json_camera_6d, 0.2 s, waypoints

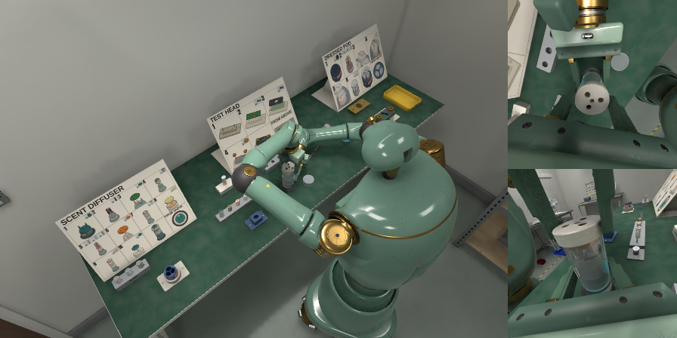R 151 36 1450, -35 87 -34, -93 -26 27, 53. L 147 -9 1390, 6 60 80, 78 47 -42, 59. Base. Camera 2090, -6 -60 -79
{"right": {"position": [0.151, 0.036, 1.450], "rotation": [-0.149, -0.410, -0.900, -0.926, -0.260, 0.272], "gripper": 0.053}, "left": {"position": [0.147, -0.009, 1.390], "rotation": [0.625, -0.649, 0.433, 0.778, 0.472, -0.415], "gripper": 0.059}, "base": [0.000, 0.000, 0.000]}

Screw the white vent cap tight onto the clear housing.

{"right": {"position": [0.150, 0.036, 1.450], "rotation": [-0.162, -0.413, -0.896, -0.924, -0.254, 0.284], "gripper": 0.040}, "left": {"position": [0.146, -0.009, 1.389], "rotation": [0.999, -0.044, -0.026, 0.020, 0.804, -0.595], "gripper": 0.046}, "base": [0.000, 0.000, 0.000]}
